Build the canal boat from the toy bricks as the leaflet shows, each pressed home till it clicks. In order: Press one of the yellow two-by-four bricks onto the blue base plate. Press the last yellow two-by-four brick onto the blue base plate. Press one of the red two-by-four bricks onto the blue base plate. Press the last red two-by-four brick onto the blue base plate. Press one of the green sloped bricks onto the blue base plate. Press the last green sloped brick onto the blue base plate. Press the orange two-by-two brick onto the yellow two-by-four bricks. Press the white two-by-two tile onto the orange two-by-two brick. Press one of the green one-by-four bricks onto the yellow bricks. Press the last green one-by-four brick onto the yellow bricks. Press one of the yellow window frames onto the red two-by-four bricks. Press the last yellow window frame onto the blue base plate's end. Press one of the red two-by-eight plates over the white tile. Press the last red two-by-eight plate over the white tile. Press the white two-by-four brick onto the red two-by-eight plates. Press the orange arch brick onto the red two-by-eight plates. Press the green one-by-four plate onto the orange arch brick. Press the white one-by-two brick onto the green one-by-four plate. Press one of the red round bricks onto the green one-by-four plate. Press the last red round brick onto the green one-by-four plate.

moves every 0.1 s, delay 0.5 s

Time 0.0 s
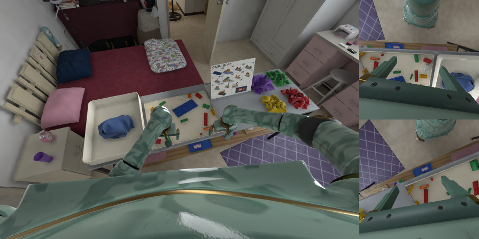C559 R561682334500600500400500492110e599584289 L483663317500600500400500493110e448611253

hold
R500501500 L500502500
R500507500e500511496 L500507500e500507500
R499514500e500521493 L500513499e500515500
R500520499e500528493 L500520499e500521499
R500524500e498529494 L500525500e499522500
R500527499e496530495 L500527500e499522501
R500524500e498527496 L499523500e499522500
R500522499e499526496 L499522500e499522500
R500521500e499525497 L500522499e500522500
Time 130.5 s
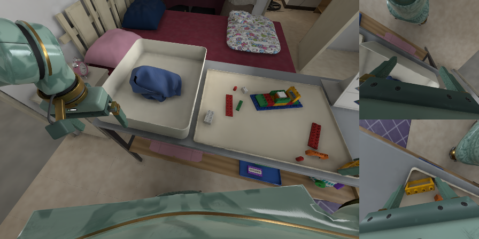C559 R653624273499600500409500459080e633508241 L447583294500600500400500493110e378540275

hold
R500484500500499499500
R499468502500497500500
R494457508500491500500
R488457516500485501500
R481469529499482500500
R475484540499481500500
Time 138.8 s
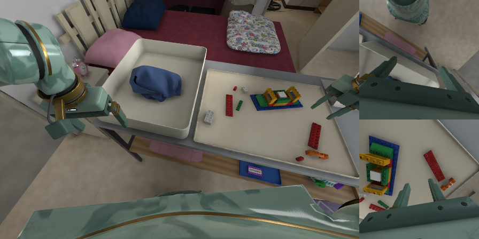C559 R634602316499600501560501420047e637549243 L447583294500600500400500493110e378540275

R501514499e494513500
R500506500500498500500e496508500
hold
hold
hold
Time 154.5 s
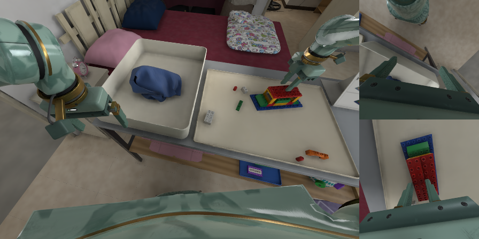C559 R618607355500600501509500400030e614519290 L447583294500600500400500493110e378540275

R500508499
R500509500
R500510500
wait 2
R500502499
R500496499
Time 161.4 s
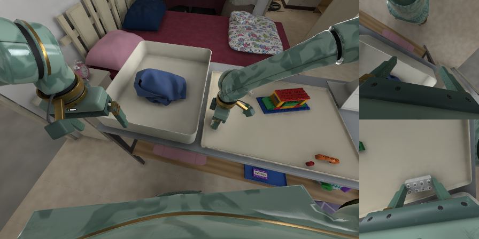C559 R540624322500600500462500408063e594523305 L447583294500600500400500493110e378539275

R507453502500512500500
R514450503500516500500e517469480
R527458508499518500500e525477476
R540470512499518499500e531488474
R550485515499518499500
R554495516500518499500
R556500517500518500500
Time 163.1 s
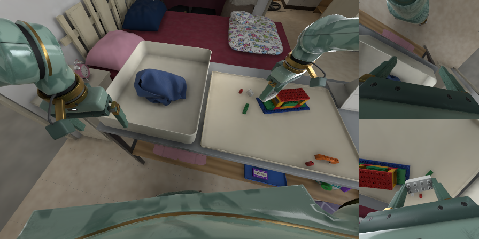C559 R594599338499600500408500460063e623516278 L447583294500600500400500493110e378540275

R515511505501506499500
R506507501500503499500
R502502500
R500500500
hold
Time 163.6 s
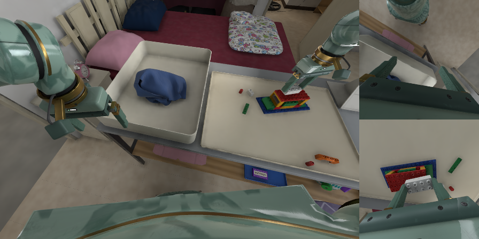C559 R617600345499600500401499484063e624518278 L447583294500600500400500493110e378539275

hold
R500504500501500500500
R500509500
R501509500501500500500
R501504500
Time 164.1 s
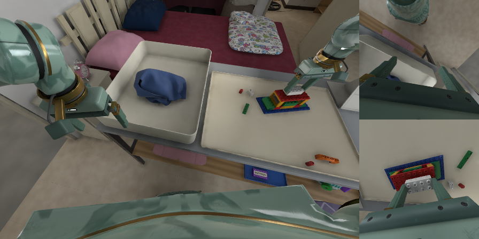C559 R621603347500600500400500490063e623520280 L447583294500600500400500493110e378539275

R500501500
hold
hold
hold
hold
R500504500
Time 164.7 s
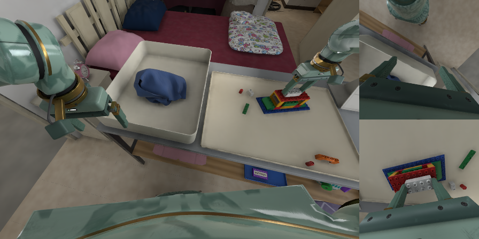C559 R621606347500600501400500490063e623521280 L447583294500600500400500493110e378539275

R500507500
R500510500
R501513500
R501513500500500501500
R501510499
R500505499
R500501499
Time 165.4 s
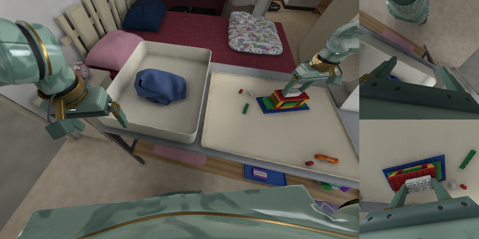C559 R621606347500600501400500490063e623522281 L447583294500600501400500493110e378540275

R500500500
hold
hold
hold
R500500499500500500510
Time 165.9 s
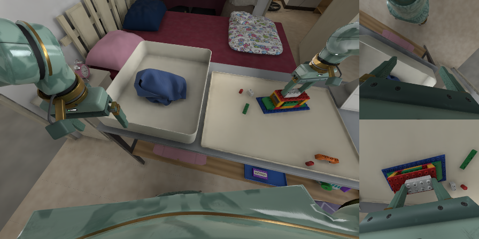C559 R621607347500600502400500490063e623522280 L447583294500600500400500493110e378540275

hold
hold
hold
hold
hold
R500484499
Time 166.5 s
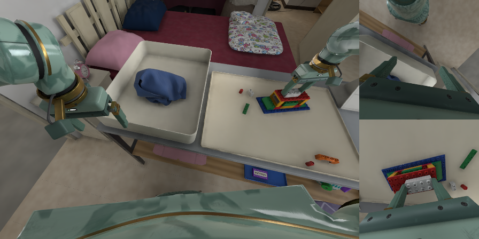C559 R621607347500600502400500490067e623522280 L447583294500600500400500493110e378539275

R502470494500501500500
R507472476500504500500e518496470
R512485456499507500507
R515496445499508501500
R514501443499508501500
R511503444499507501500e519576437
R510503446499507500500e504588444
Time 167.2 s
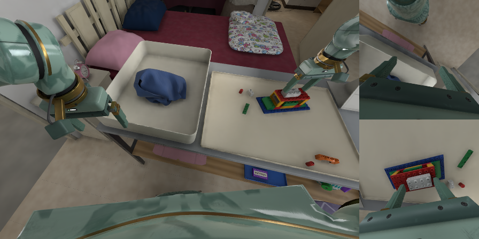C559 R621601346500600502400500491073e624519277 L447583294500600500400500493110e378539275

R515503445499508499500e493572450
R515502444499508499500
R516503443498508500500
R515505445498508500500
R513518452499508500500
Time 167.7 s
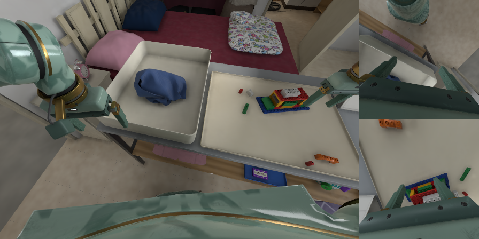C559 R627597320499600502400499504079e638539248 L447583294500600500400500493110e378540275

R511532461499508499500e476532466
R507538475498507500500e476534481
R503537488499506500500
R501530495499504500500
R500521498499503499500
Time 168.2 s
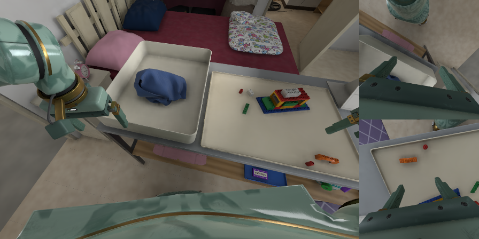C559 R635599292499600502402499518080e632564222 L447583294500600500400500493110e378540275

R500511499
hold
hold
hold
hold
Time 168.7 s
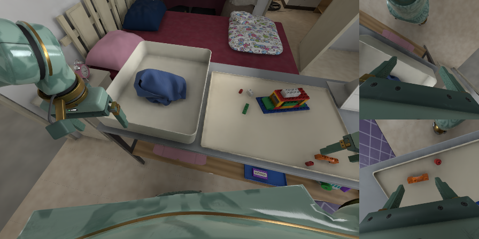C559 R638617280499600500404499529080e621580212 L447583294500600500400500493110e378540275

R502508500
R503516500
R502515500e489515503
R501508499
R500502500501500500500
hold
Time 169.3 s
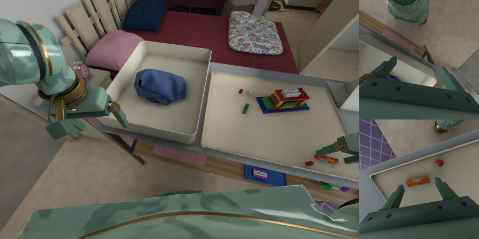C559 R639621280500600500405500531080e619583213 L447583294500600500400500493110e378540275

hold
R500500500500500500474
hold
hold
hold
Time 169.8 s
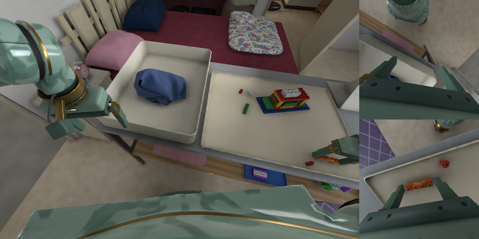C559 R639625280500600500405500531080e616587214 L447583294500600500400500493110e378540275

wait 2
R501484500500504500500
R501467501500509500500
R500455505500515500500e529460500
R500451512500520500500e531454508
R499458526499521500500e530456522
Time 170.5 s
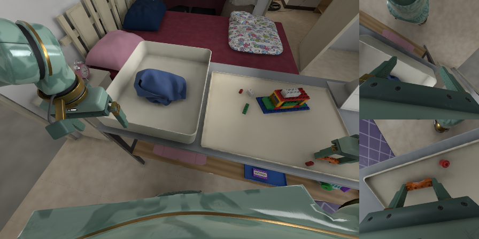C559 R639625280500600500405500531063e615587214 L447583294500600500400500493110e378540275

R499469539499521501500
R500484549500521501500
R500493554501522500500
R500499555501522499500
R500499556501522499500
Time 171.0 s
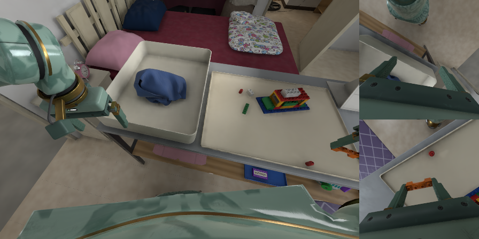C559 R639604286501600500417500556063e629567217 L447583294500600500400500493110e378540275

R501499555501521500500
R502498555502521499500
R503498554502522499500e480448562
R502499553502521499500
R501502548502518499500
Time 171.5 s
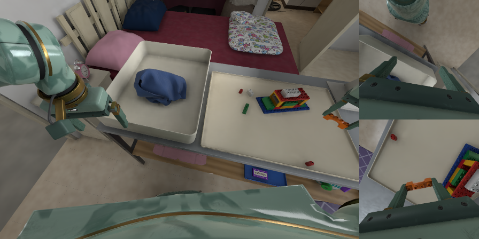C559 R639600311500600499441501581063e637551236 L447583294500600500400500493110e378540275

R501504540502515499500
R501508526501511500500
R501510514501507500500
R502507505
R501502501
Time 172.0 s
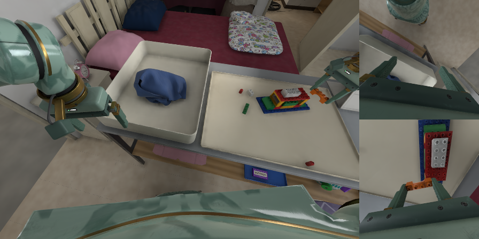C559 R639600341500600499479501598063e627522273 L447583294500600500400500493110e378539275

hold
hold
R501500499
hold
hold
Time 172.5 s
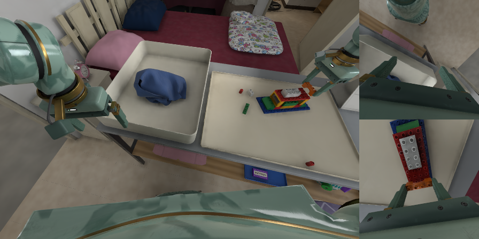C559 R639603349500600500490500600063e622524283 L447583294500600500400500493110e378539275

hold
R501504499
R501508499500501500500
R500508499
R500504500
R500501500
hold
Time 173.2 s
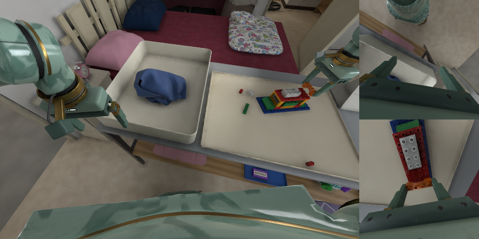C559 R639604349500600500490500599063e622524283 L447583294500600500400500493110e378539275

R500501499
hold
hold
R499501500
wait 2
R499502499
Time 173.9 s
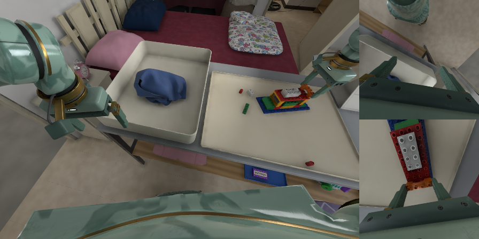C559 R639606349500600501491499600063e622525283 L447583294500600500400500493110e378539275

R500504499
R500507499
R500508499
R500509499
R500510499500500500500
R500509499
R500505499
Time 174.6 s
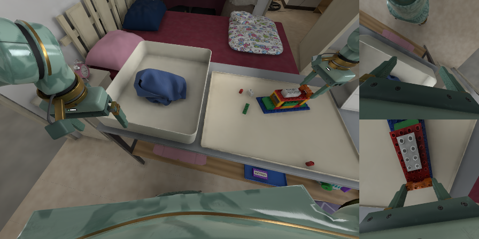C559 R639607349500600500491500600063e622525283 L447583294500600500400500493110e378539275

R501500499
hold
R500499499
hold
hold
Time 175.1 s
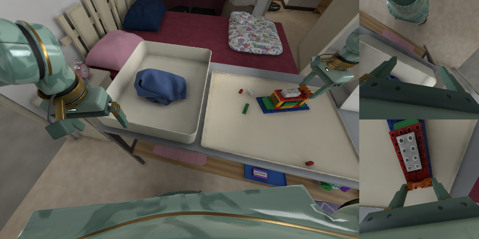C559 R639607349500600501491499600063e622526284 L447583294500600500400500493110e378540275

R500499499500500500510
hold
hold
hold
hold
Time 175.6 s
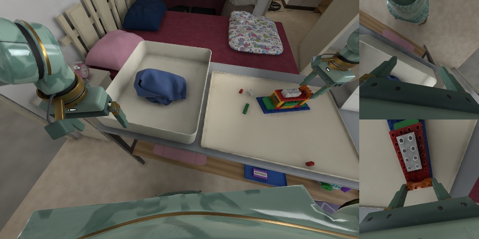C559 R639607349500600501491499600063e622525283 L447583294500600500400500493110e378539275

hold
R500485500
R496472500500498500500
R479474497500492500500
R461484493499486500460
R450493492499482500460
R447498492500481500460
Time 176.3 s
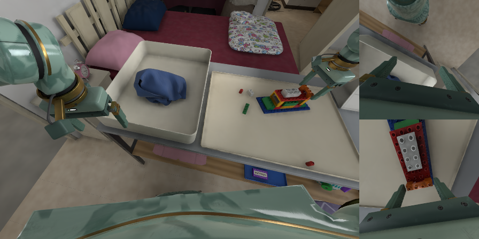C559 R639607348500600500491499600073e622525283 L447583294500600500400500493110e378539275

R446501491500481500500e499494499
R446502491500481501500e497496503
R446502492499481501500e493493506
R447502492499481501500e489492511
R449507492500482500500e488495513
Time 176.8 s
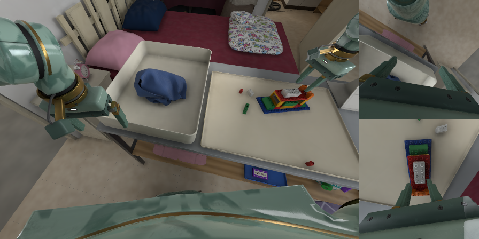C559 R623597346500600501470500595032e623517279 L447583294500600500400500493110e378539275

R452515493500482500500e486500517
R463528494500482501500e487509519
R475539496500482501500e489518519 Le500501500
R487541498500484501500e492521515
R494536499500487501500e494520512
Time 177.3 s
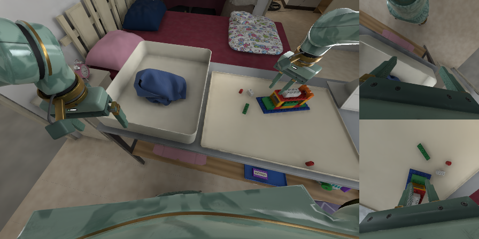C559 R595599343500600500439500580031e620514281 L447583294500600500400500493110e378540275

R498527499500491500500e496516508
R500519499500494500500
R501510500
hold
hold
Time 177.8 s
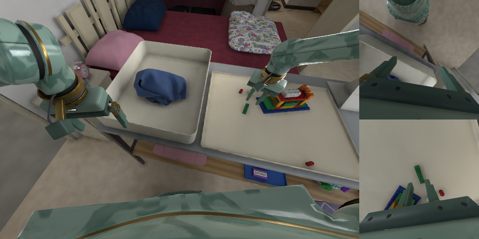C559 R580616341500600500418500557031e614519290 L447583294500600500400500493110e378540275

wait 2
R499505500e495498504
R498511500e491500508
R498510501e493501506
R500506500e497502503
hold
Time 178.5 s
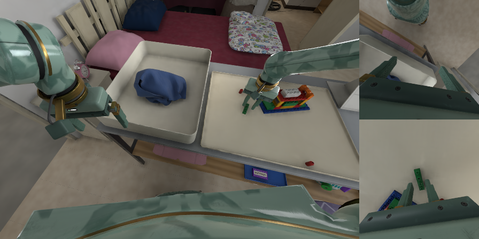C559 R580623341500600500414500551031e613524293 L447583294500600500400500493110e378540275

R500501499
hold
R500500499500499500477
hold
hold
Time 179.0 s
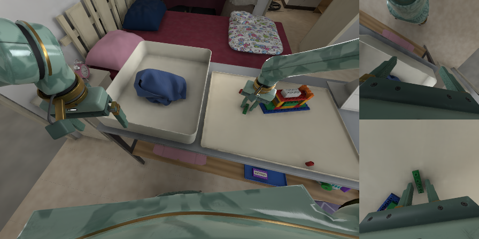C559 R579626341500600500414500551031e610524295 L447583294500600500400500493110e378540275

hold
R500499500
hold
hold
R500485500500498500500
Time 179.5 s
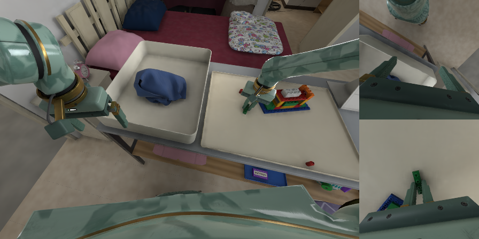C559 R579626341500600500414500550015e610524295 L447583294500600500400500493110e378540275

R501470500500495500500
R504457500500492500500
R507451500500490500500
R515450502500489500500
R524456503499488500500
R536470505499488500500e517499480
R546485507500488500500e517510484
R552495507500489499500e515514487
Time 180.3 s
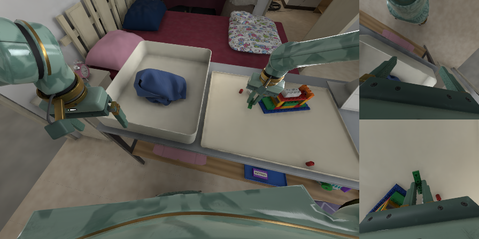C559 R581610341500600501409500541015e614516289 L447583294500600500400500493110e378540275

R553498507500489499500
R553499508500488499500
R553499508500488499500
R552500508500489499500
R550500507500489500500
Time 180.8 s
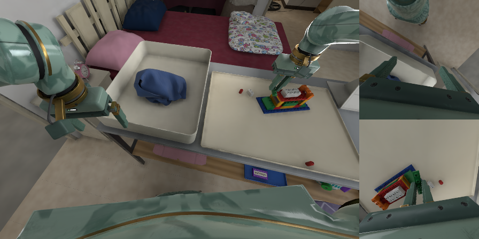C559 R598597344499600500403499523015e621515281 L447583294500600500400500493110e378540275

R544502506500490499500
R537504505501492499500
R524508504501495499500
R512510502500497499500
R505507501500498499500
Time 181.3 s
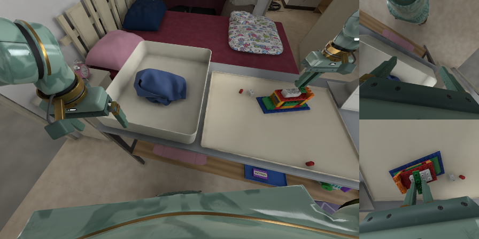C559 R627597348499600500400499500015e625522278 L447583294500600500400500493110e378540275

hold
hold
hold
hold
R500504500
